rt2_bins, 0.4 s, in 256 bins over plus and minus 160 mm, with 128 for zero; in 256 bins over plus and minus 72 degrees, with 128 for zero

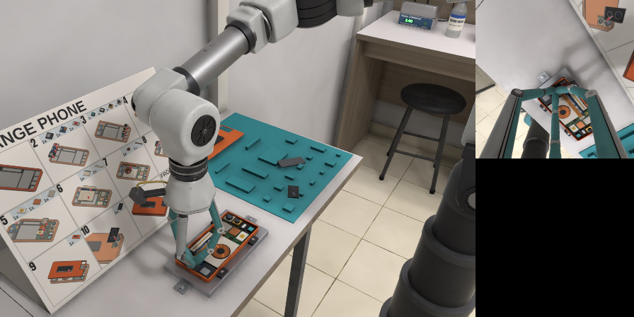R 394 270 34, 0 1 -100, 32 -95 -1, 0, tips 0 -3 198, 5 5 198, -4 4 198. Base. Camera 50 680 626, 43 -70 -56, -84 -54 3

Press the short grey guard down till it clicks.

0 129 112 155 128 127 131 209 128 101 131 154 143 133 102 143 133 128 128 128
